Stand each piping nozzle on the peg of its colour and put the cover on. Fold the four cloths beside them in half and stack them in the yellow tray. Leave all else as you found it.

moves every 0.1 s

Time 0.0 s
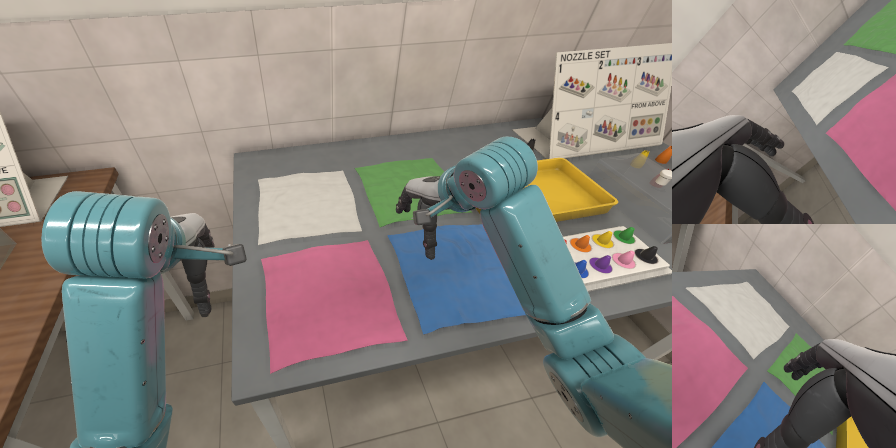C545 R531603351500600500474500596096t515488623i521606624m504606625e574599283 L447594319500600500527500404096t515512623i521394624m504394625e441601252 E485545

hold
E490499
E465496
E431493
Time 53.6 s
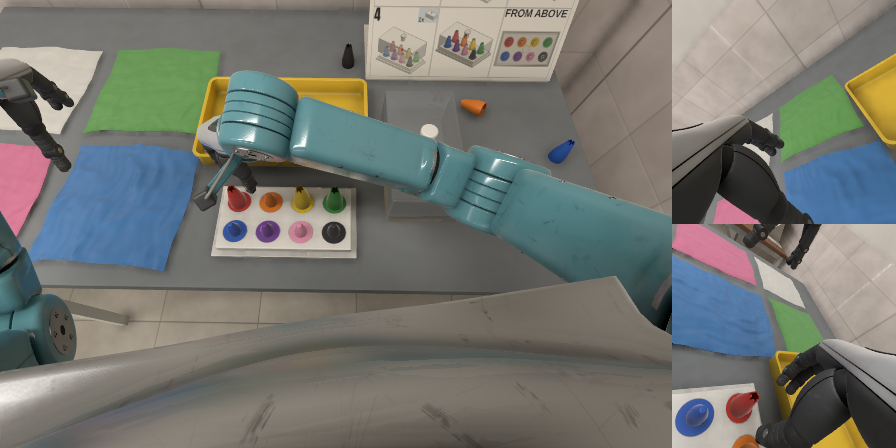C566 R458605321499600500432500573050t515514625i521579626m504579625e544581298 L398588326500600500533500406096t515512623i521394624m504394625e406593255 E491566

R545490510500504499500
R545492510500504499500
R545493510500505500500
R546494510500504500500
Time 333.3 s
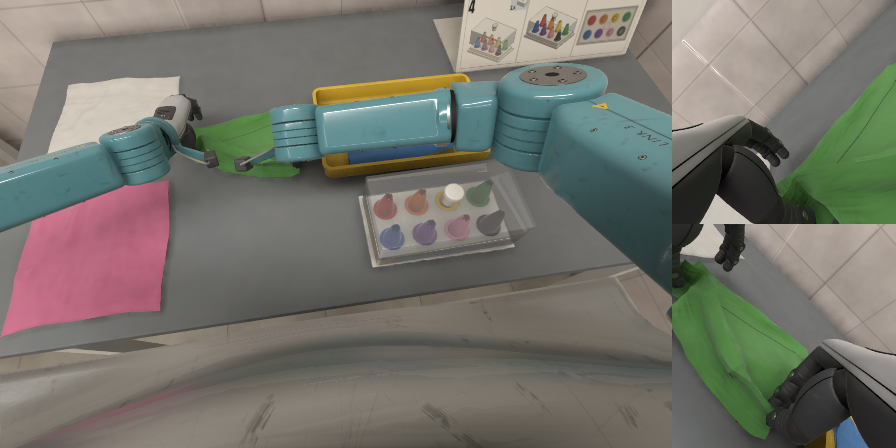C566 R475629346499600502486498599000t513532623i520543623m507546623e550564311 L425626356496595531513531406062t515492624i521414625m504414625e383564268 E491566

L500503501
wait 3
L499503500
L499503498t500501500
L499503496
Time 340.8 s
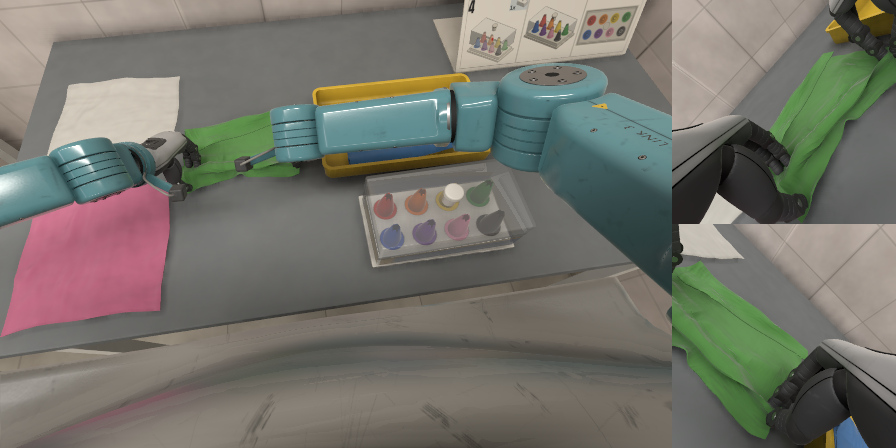C566 R475629346499600502486498599000t513532623i520543623m507546623e550564311 L425629335500600507494507400034t514478624i521429625m504429625e374557259 E491566

hold
Li500505500m500505500
Lt501495500i500505500m500505500
Lt501494500i500505500m500505500
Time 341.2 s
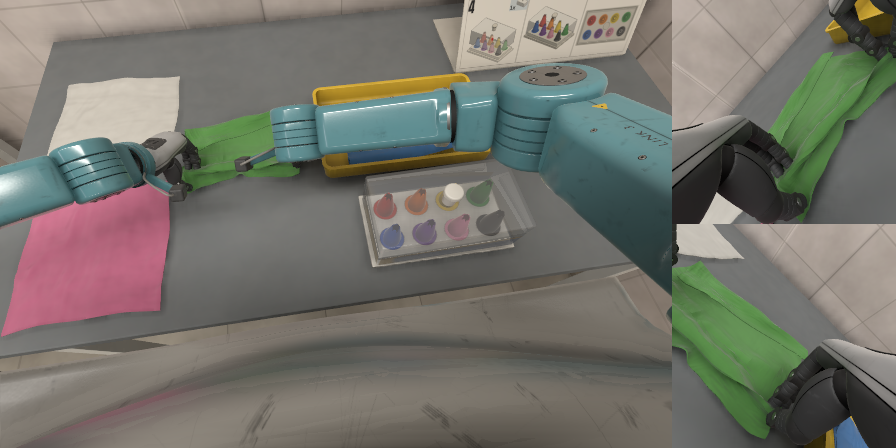C566 R475629346499600502486498599000t513532623i520543623m507546623e550564311 L425629334501600506494506400027t514477625i521435625m504435625e374557259 E491566

Li500505500m500505500
Lt501493500i500505500m500505500
L499503501t501492499i500505500m500505500
Lt501491499i500506500m500505500
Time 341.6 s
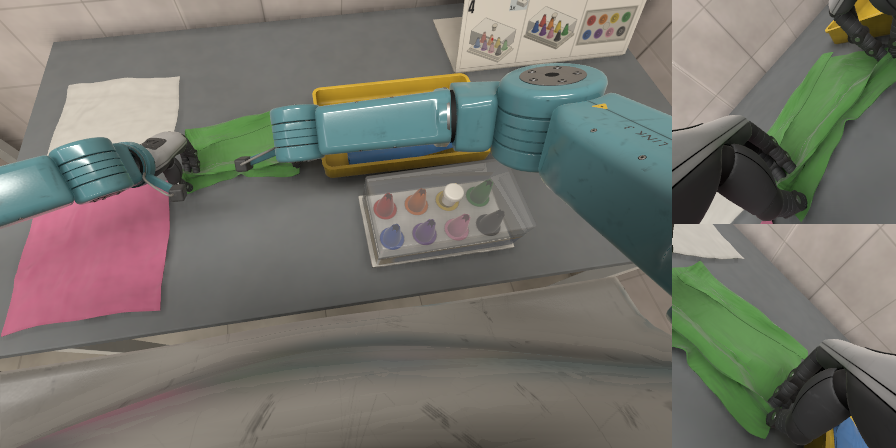C566 R475629346499600502486498599000t513532623i520543623m507546623e550564311 L425629334501600506494506400018t514475625i521441626m504441625e373557259 E491566

Lt501495499i500506500m500505500
Li500506500m500505500
L499504501i500506500m500505500
Li500506499m500505500
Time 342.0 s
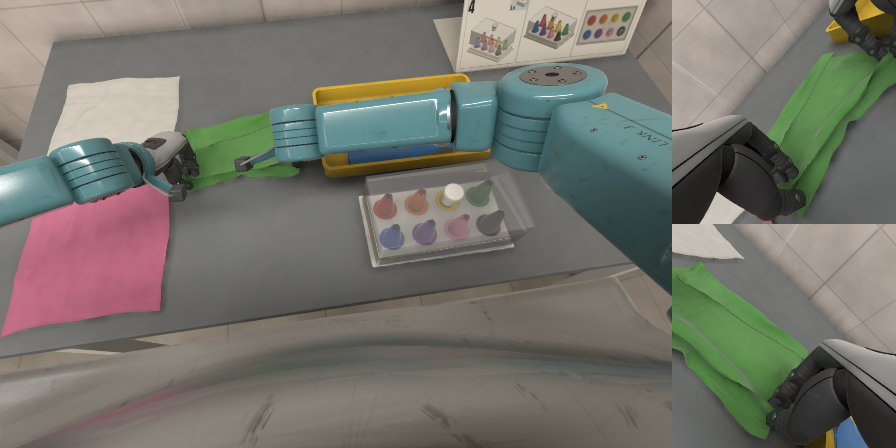C566 R475629346499600502486498599000t513532623i520543623m507546623e550564311 L425629335501600507494507400011t514474625i521448626m504447625e374557259 E491566

Li500506499m500505500
Lm500505500
Lt501490498i499505498m500501499
L499503501t502478494i498511495m500505497
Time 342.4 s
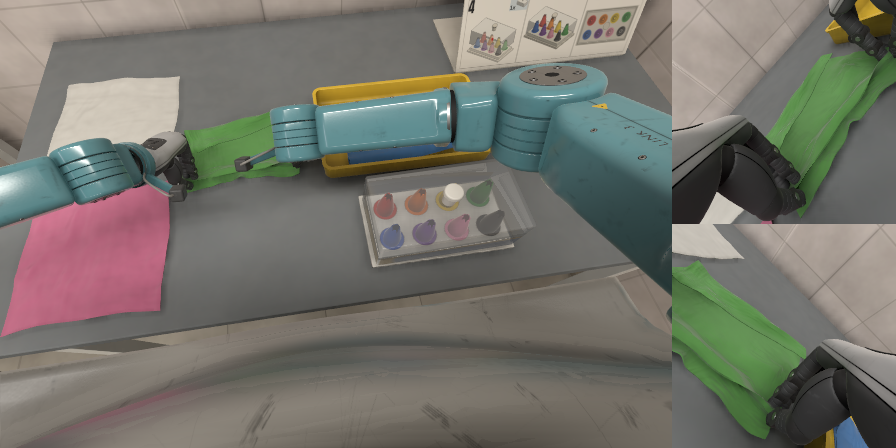C566 R475629346499600502486498599000t513532623i520543623m507546623e550564311 L425629334501600507494507400003t514472624i521455624m504452625e373557259 E491566

Lt504466488i498517491m501508495
Lt505467486i498518490m501510494
L499504499t505468486m501509495
L499505499t505468486
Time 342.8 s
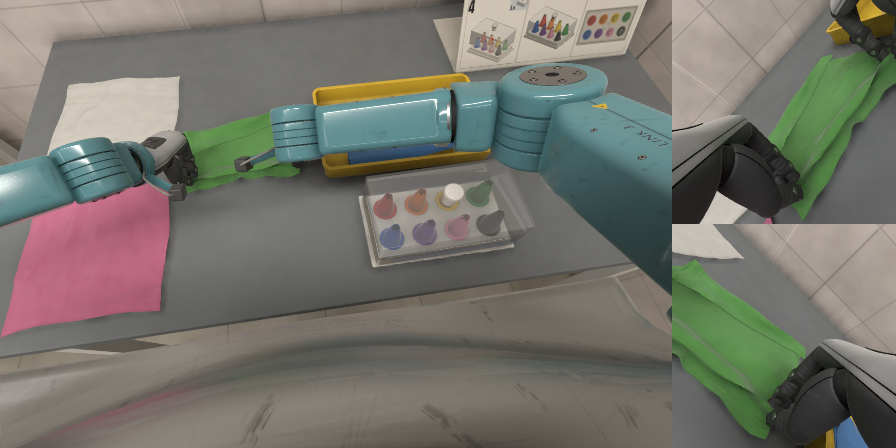C566 R475629346499600502486498599000t513532623i520543623m507546623e550564311 L425629335501600507494507400000t515467624i521454624m503454624e374557259 E491566

Li497520489m501510495
Lt504467486
Lm502509496
hold
hold
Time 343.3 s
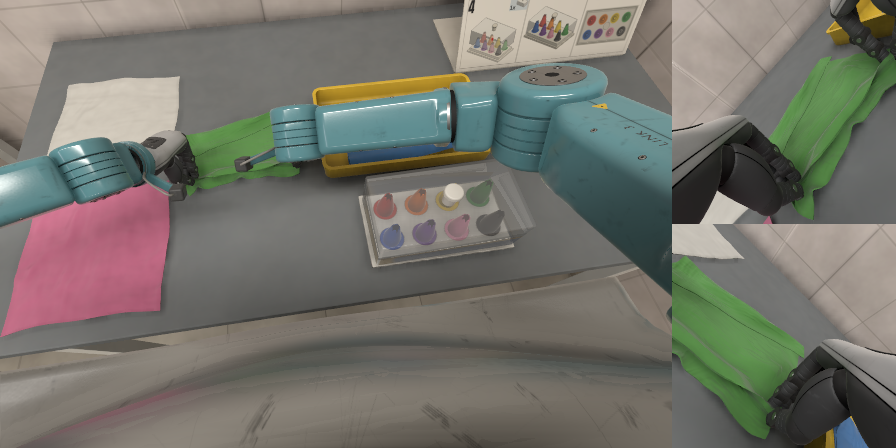C566 R475629346499600502486498599000t513532623i520543623m507546623e550564311 L425629335501600507494507400000t516466624i521453625m504454625e373557259 E491566

Lm501510494
Lt503467485
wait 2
R501501500 L499502499
R501498500 L499498499
R501494501 L499494500499499500500
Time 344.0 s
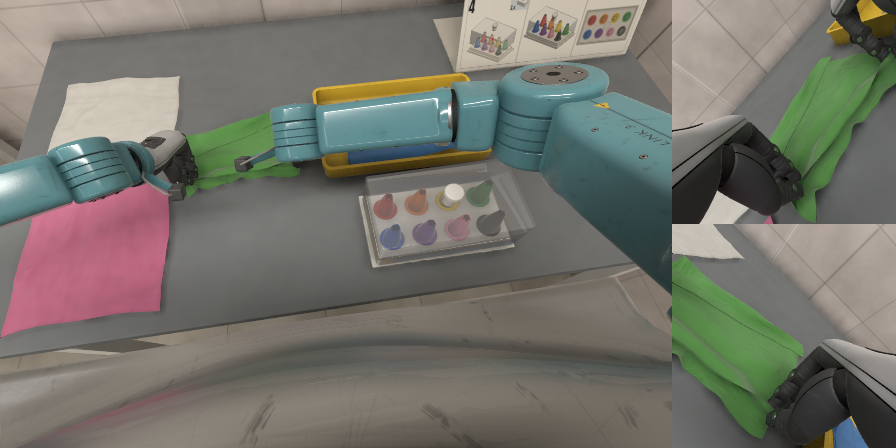C566 R475629345499600502486498599000t513532623i520543623m507547623e550564311 L425628334501600507494507400000t516466624i521453625m504455624e373557259 E491566

R500489500 L500490500
R500486500 L500487501499499501500
R500487500 L500487501
R500487500499501499500 L500487502500499500500
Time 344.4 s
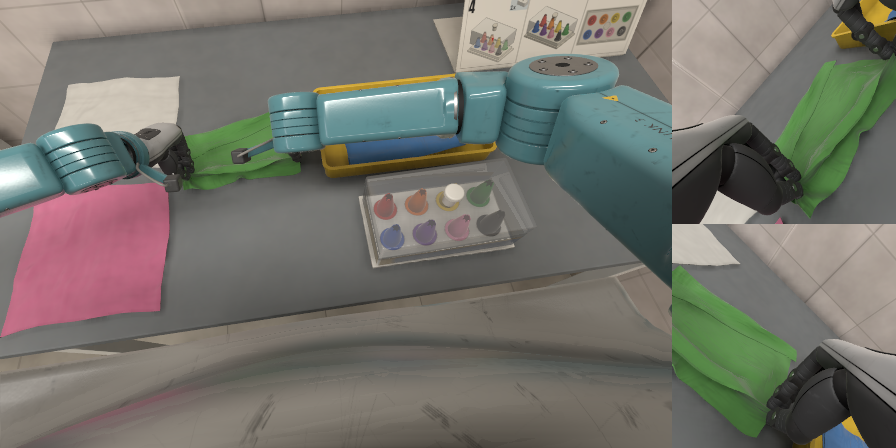C566 R475624346500600502486498599000t513532623i520543623m507547623e551562312 L425623335500600505496505400000t516465624i522453625m504456624e373555259 E491566

R500487500 L500487502500498500500
R500487500500500500500 L499487502499498500500
R500488500501500500500 L500488502499497500500
R500487500 L500488502500497500500
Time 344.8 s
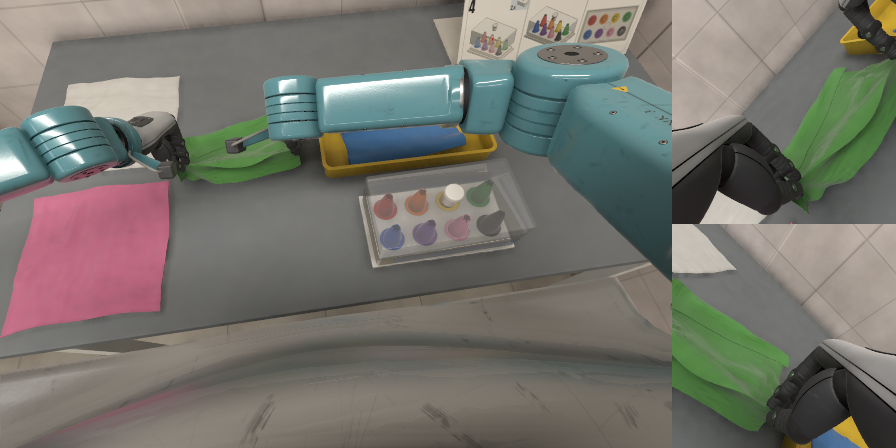C566 R475618345500600502486498599000t513532623i520543623m507547623e551560313 L425618335500600505499505400000t516465624i522453625m504456624e372553260 E491566

R500487500e501491504 L500487502500497500500
R501488501 L499487502499497500500
R501488501 L500488502499498500500
R501487501 L500488502500498500500
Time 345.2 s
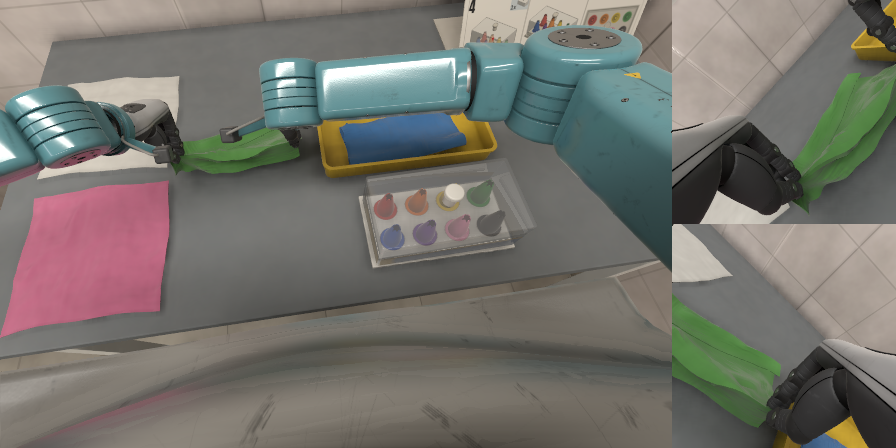C566 R475613346500600502486498599000t513532623i520543623m507547623e552556314 L425613336500600504503504400000t516465624i522453625m504456624e372551261 E491566

R500487500501500500500 L500488502500497500500
R500487500 L499487502499497500500e500492504
R501488501 L500487503499498500500
R501489501 L500489503500498500500
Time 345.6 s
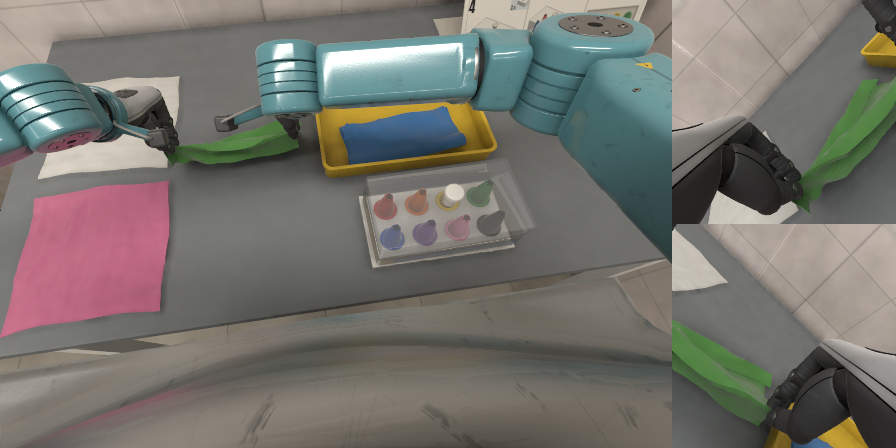C566 R476607346500600503486497599000t513532623i520543623m507547623e553554315 L424607337500600504507504400000t516465624i522453625m504456624e372548262 E491566

R500491500 L500491502500498500500
R500492500 L500493501
R500494500 L500495501500499500500
hold
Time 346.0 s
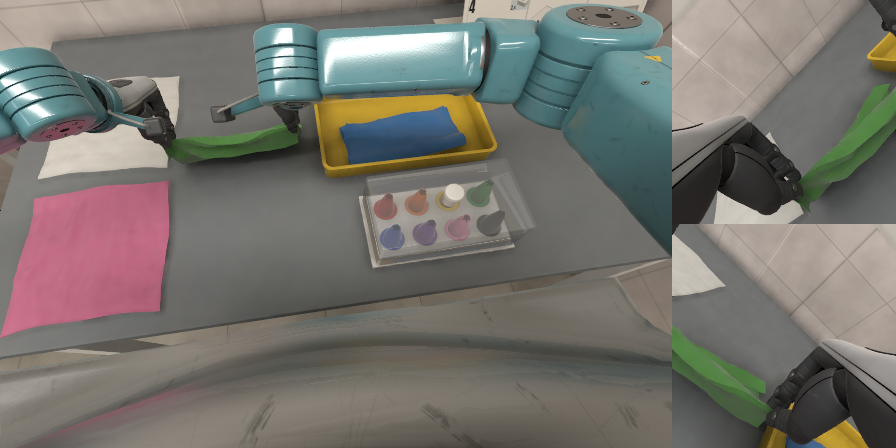C566 R476603346500600503486497599000t513532623i520543623m507547623e553552316 L424604338500600504509504400000t516465624i522453625m504456624e372547263 E491566

L500499500
hold
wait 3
R500495500 L500495500
R500488500 L500488500
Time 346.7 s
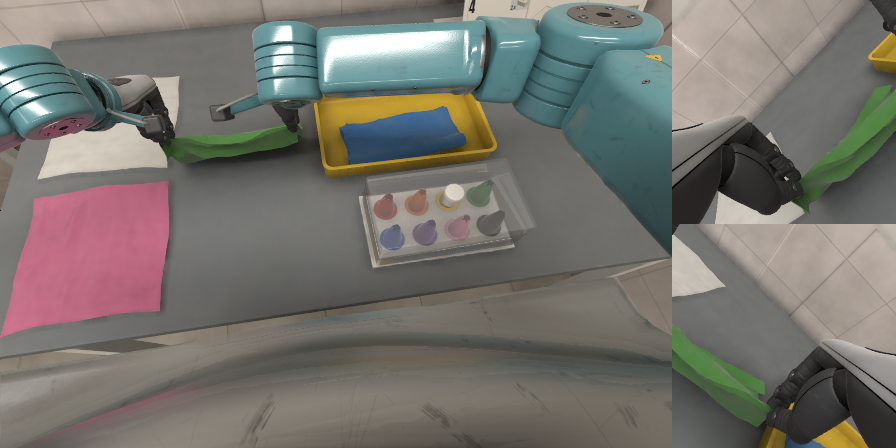C566 R476603346500600503486497599000t513532623i520543623m507547623e553552316 L424603338500600504509504400000t516465624i522453625m504456624e372547263 E491566

R501481500501500501500 L500481500500499500500
R501478500e502485504 L500478501
R501475500e501484504 L500475501500499500500
R501475500 L500475500500499500500
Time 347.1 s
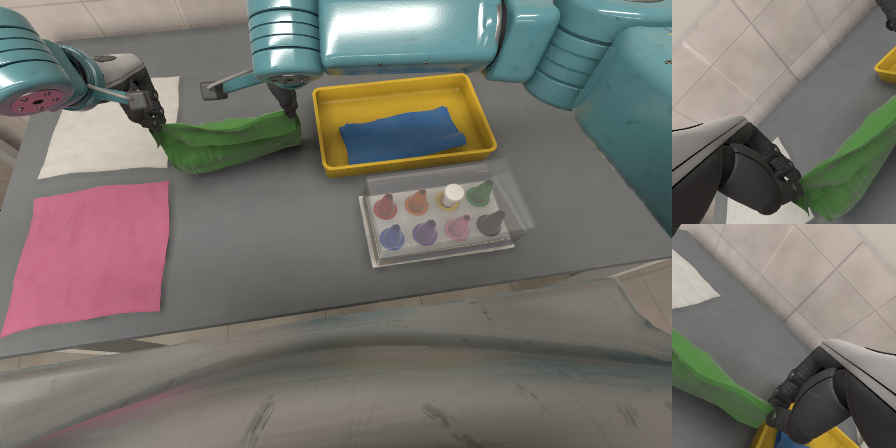C566 R476595346499600504486496599000t513532623i520543623m507547623e554547317 L424595338500600504510504401000t516465624i522453625m504456624e372543263 E491566

R501476500 L500475501
R501476500501500500500 L500476501500499500500
R501475500 L500476501500498500500
R501475500 L501475500e500487503
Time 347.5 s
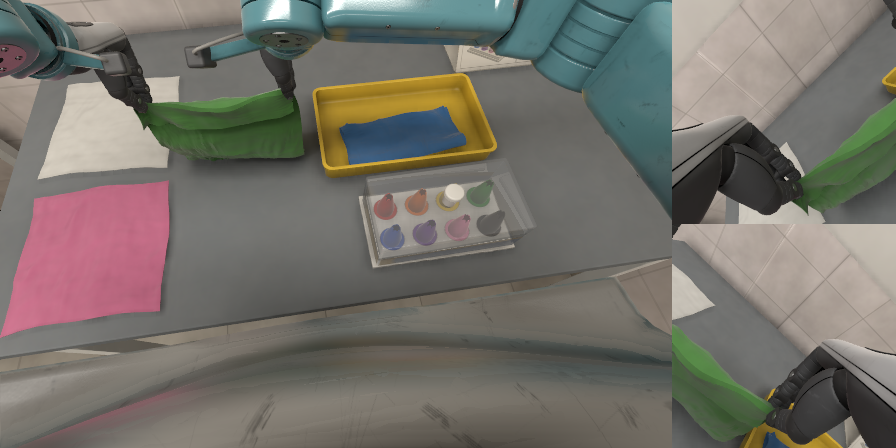C566 R476583346499600505486495599000t513532623i520543623m507547623e554542318 L424583338500600504512504401000t516465624i522453625m504456624e372540264 E491566

R502476500 L503475500501499500500
R504476500 L504476500
R508477500 L507477500500499500500
R511478500 L511478501
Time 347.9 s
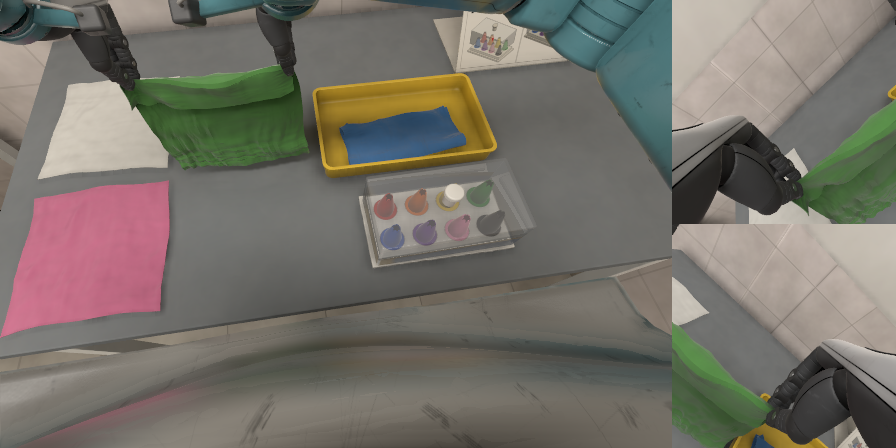C566 R478573346499600505486495599000t513532623i520543623m507547623e555537319 L426573338500600505514505401000t516465624i522453625m504456624e372535266 E491566

R514480500e513487501 L514480501
R516482500 L516481500
R518483500 L518484499
R520485500 L520486500
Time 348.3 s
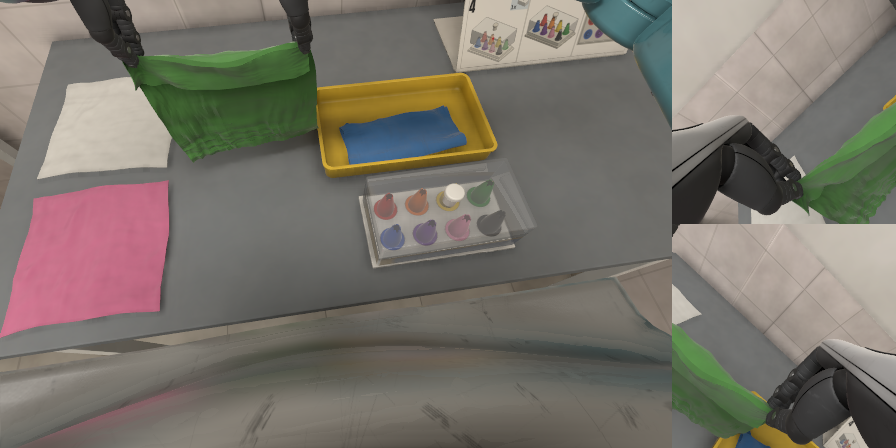C566 R485564346499600505486495599000t513532623i520543623m507547623e561532319 L433564338500600505514505401000t516465624i522453625m504456624e376532272 E491566

R521488500 L521488501
R522492501 L523491501e515491516
R524496501 L524495501
R525499501 L524498501
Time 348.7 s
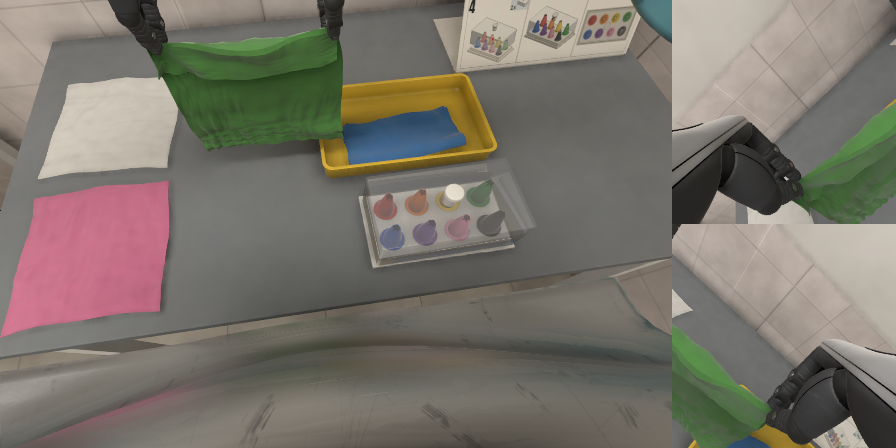C566 R495561346499600505486495599000t513532623i520543623m507547623e570531317 L443561339499600505514505401000t516465624i522453625m504456624e382529279 E491566

R524500502 L524501501
R524500502 L525501502
R524501502 L525501502
R525501501 L525500502
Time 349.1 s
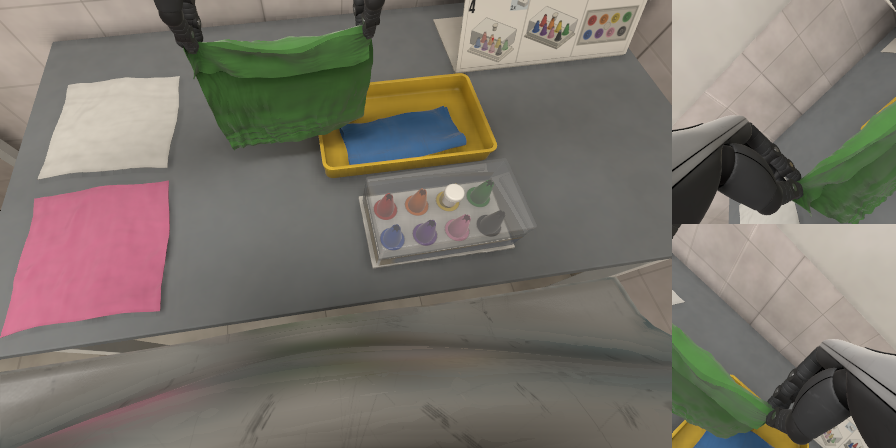C566 R505561347499600505486495599000t513532623i520543623m507547623e580533315 L453561339499600505514505401000t516465624i522453625m504456624e390529285 E491566

R525501501e525499490 L525501501
R525501502 L524501501
R524500502 L524501502
R524501502 L525501502
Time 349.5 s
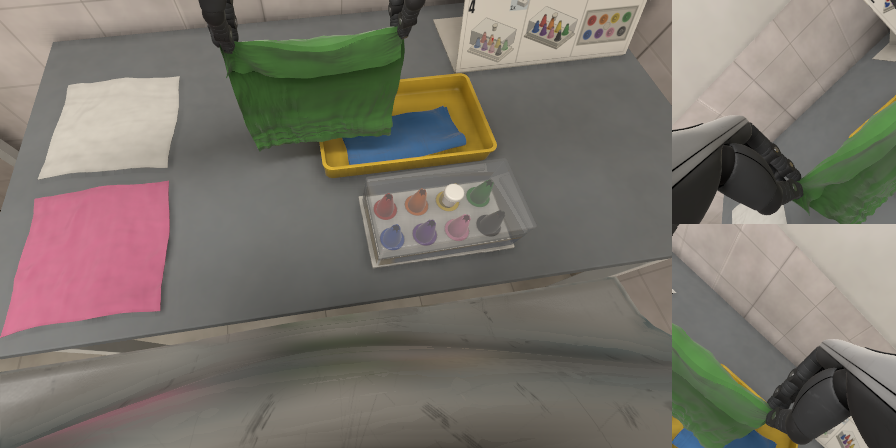C566 R516561348499600505486495599000t513532623i520543623m507547623e590533310 L464561340499600505514505401000t516465624i522453625m504456624e399528291 E491566

R524501502 L525501502e522496511
R525501501 L525500501e522495510
R525500501 L524500501e521497509
R525500502 L524501502e521497508
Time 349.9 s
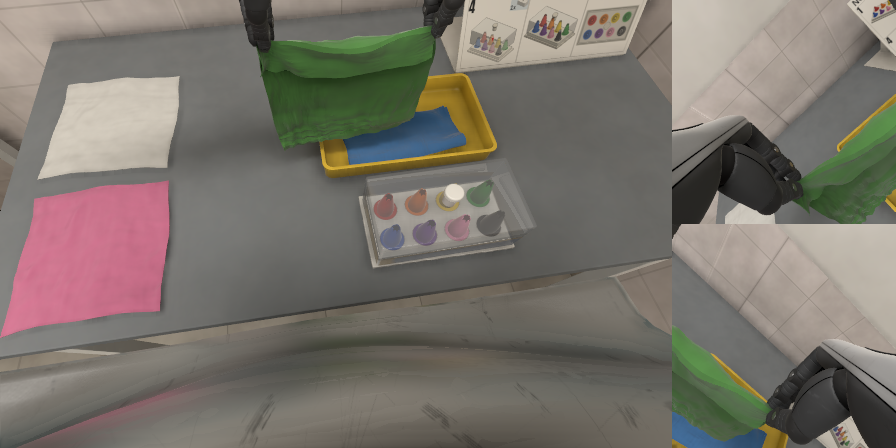C566 R526561348499600505486495599000t513532623i520543623m507547623e599533304 L474561341499600505514505401000t516465624i522453625m504456624e408527295 E491566

R524501502 L524501502e523499508
R525501502 L525500502e523499507
R525501502 L525501501
R525500501 L525501501
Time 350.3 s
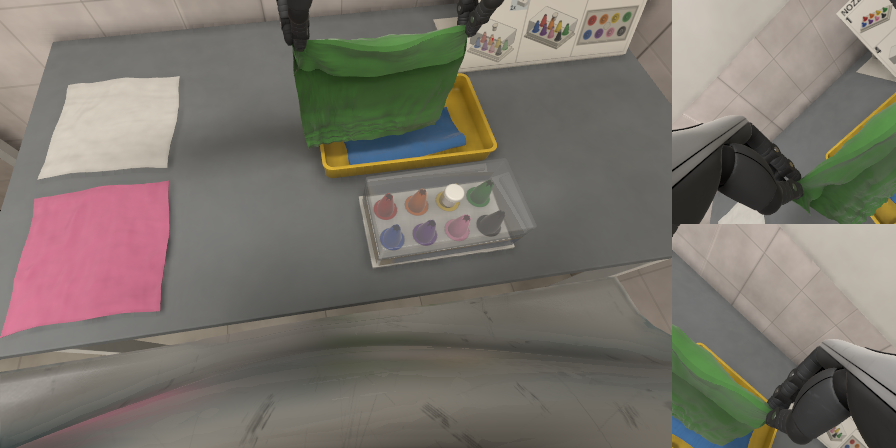C566 R537562349499600505486495599000t513532623i520543623m507547623e608533297 L485562342499600505514505401000t516465624i522453625m504456624e418526298 E491566

R524501501 L524501501
R524501502 L524500502
R525501502 L525500502
R524500502 L525501501
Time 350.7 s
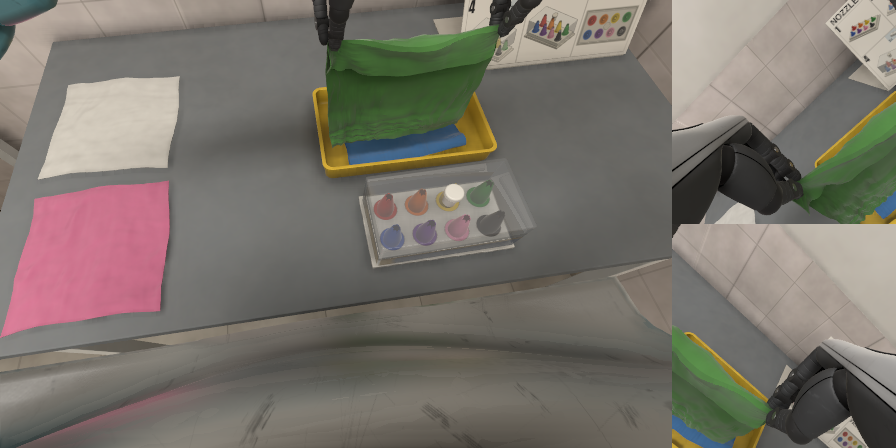C566 R547562350499600505486495599000t513532623i520543623m507547623e614533290 L495562342499600504514504401000t516465624i522453625m504456624e428526300 E491566

R522500501 L522501501
R519501501 L519501501e517491500
R514501501 L514500501e512486499
R510500501 L509499501e508489499
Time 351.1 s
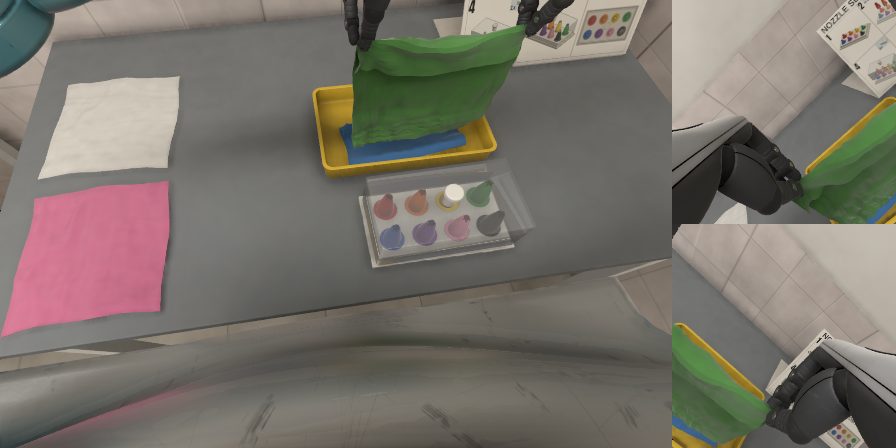C566 R555563350499600505486495599000t513532623i520543623m507547623e619533284 L504563343499600505514505401000t516465624i522453625m504456624e436523300 E491566

L505500500
hold
R500500500
hold
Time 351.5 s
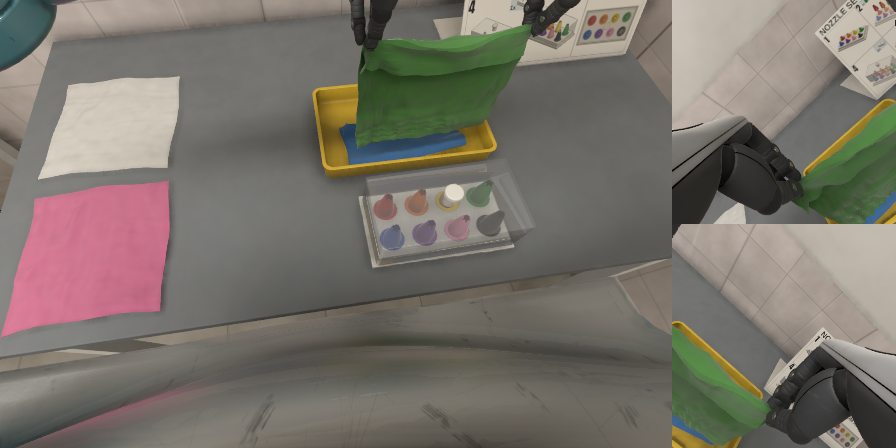C566 R557563350499600505486495599000t513532623i520543623m507547623e619533283 L505563343499600505514505401000t516465624i522452625m504456624e437522300 E491566

hold
hold
hold
hold
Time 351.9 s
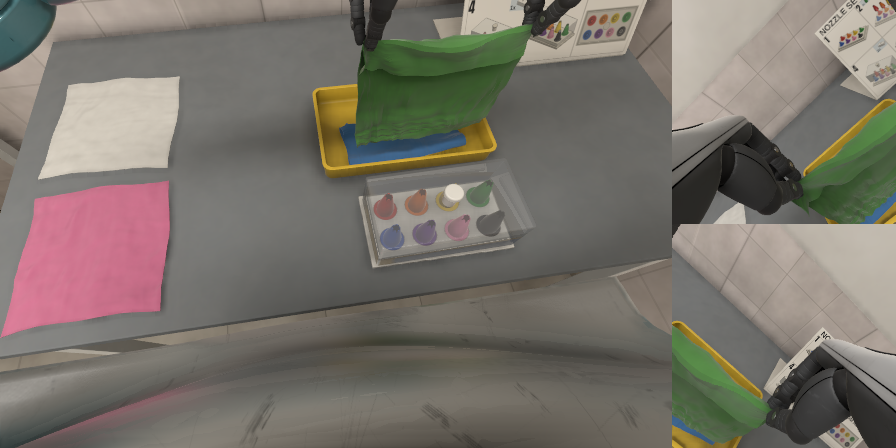C566 R557563350499600505486495599000t513532623i520543623m507547623e619533283 L505563343499600505514505401000t516465624i522452625m504456624e437522300 E491566

R494500501 L493500501e494496500
R486500502 L486500502e485493499
R478500503 L478500503e479497499
R474500503 L473499503
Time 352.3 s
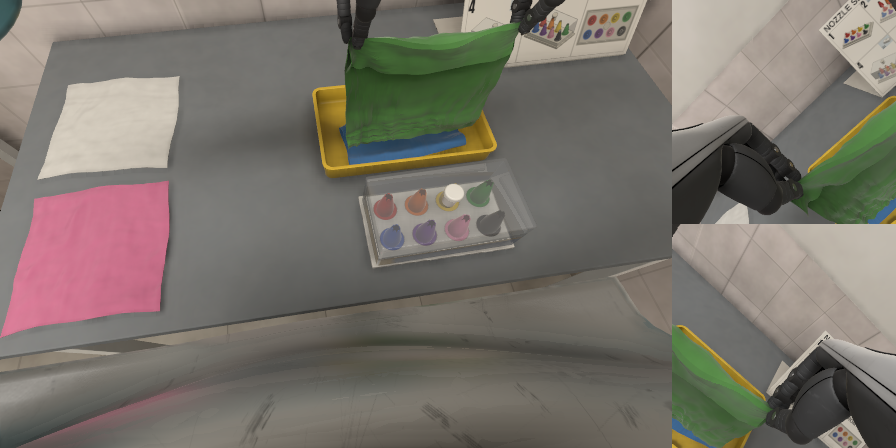C566 R552562351499600505486495599000t513532623i520543623m507547623e616533287 L500562344499600505514505401000t516465624i522452625m504456624e432521300 E491566

R472500503 L471500503
R472500503e484499520 L472500503
R471500503 L472500503
R472500503 L471500503
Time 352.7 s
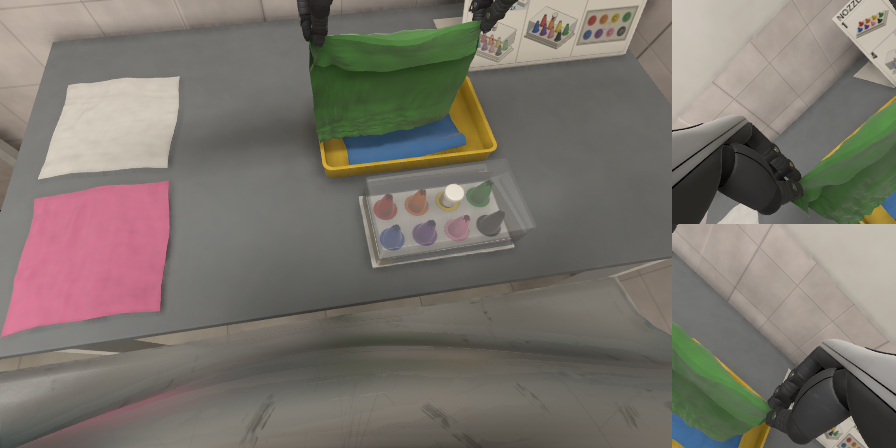C566 R541563352499600505486495599000t513532623i520543623m507547623e609533296 L489563345500600505514505401000t516465624i522452625m504456624e420522299 E491566

R472500504 L471500503
R472501505 L472501504
R472501507501500501500 L472501507
R473501509502499501500 L473501509501500501500e479498492
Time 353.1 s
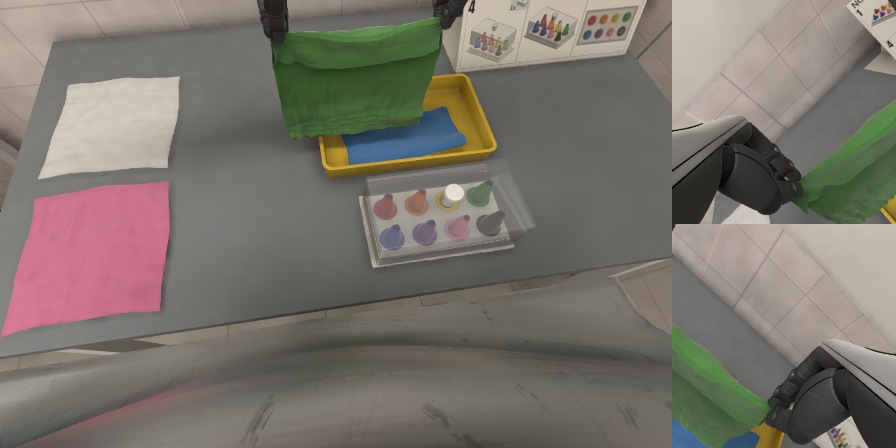C566 R527563355499600505486495599000t513532623i520543623m507547623e599534305 L475563347500600505514505401000t516465624i522452625m504456624e409523296 E491566

R474501510 L474501510
R475502511502500500500 L474502511502500500500
R475502512 L474502513
R475502513502500500500 L474502513502500500500
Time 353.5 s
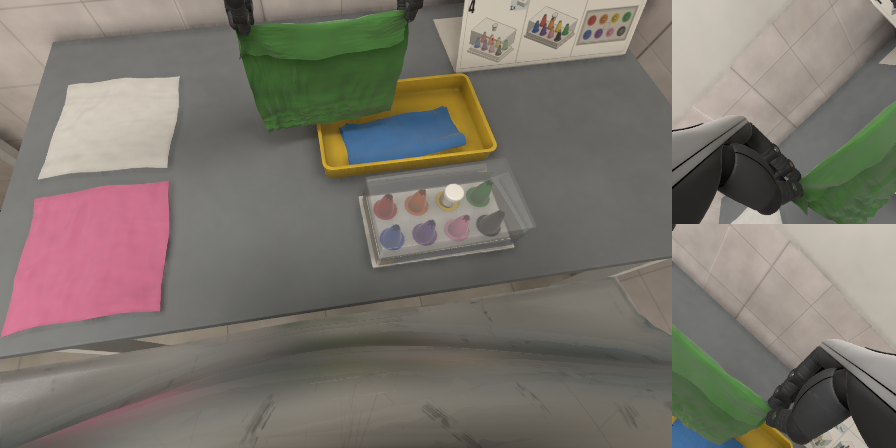C566 R516564359499600507486493599000t513532623i520543623m507547623e589535311 L464563352499600507514507401000t516465624i522452625m504456624e401524292 E491566

R475502513502500501500 L475502513
R475502512502500501500e477498510 L475502512502500501500
R474502512502500500500 L474502512
R474501513502500500500 L474502512502500500500
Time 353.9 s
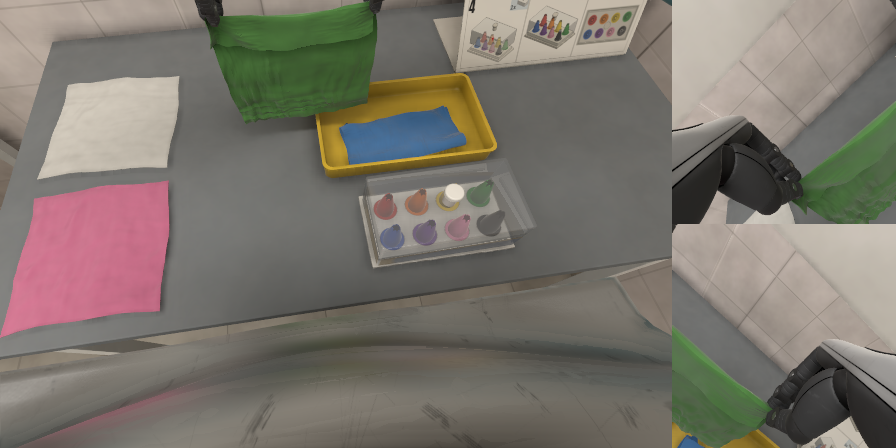C566 R505564365498600510486490598000t513532623i520543623m507547623e579534315 L453564357498600509514509401000t516465624i522452625m504456624e395525289 E491566

R475502512502500500500 L474502513
R475502512502500501500 L474502513502500500500e489500492
R475502512502500501500 L475502513
R475502512502500500500 L475501512502500500500
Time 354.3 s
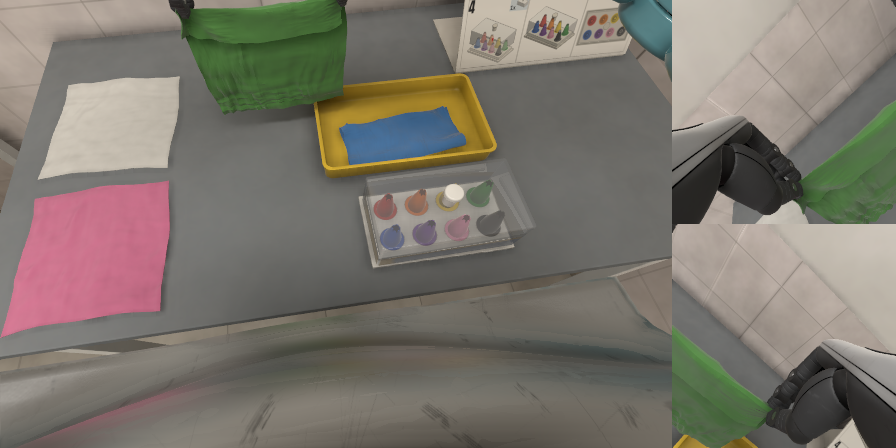C566 R494565370498599512486488598000t513532623i520543623m507547623e568535318 L442565363498599512514512402000t516465624i522452625m504456624e390526285 E491566

R475503512502500500500 L474503512
R475503513502500501500 L474503513502500501500
R476506512502500501500 L476506512
R477510511 L477510511502500500500
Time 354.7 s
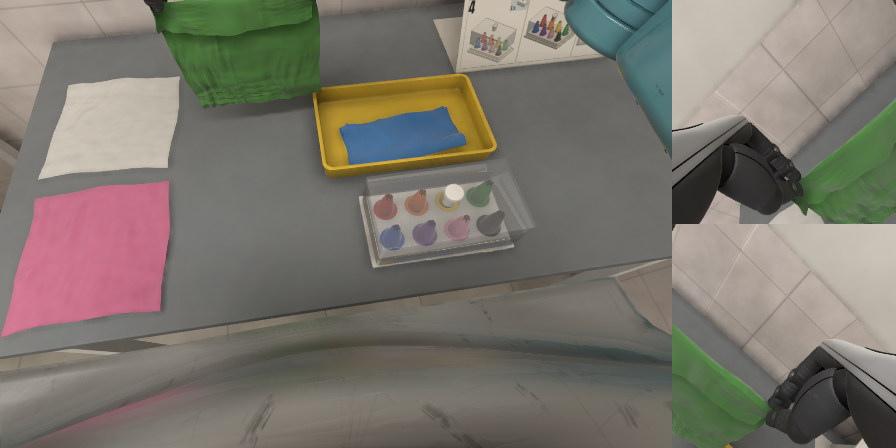C566 R484567376498599514486486598000t513532623i520543623m507547623e557535319 L431567368498599514514514402000t516465624i522452625m504456624e386528282 E491566

R480515511501500500500 L479515511
R483520509 L483519510
R486523506 L486523506
R489524501e489508499 L488524502
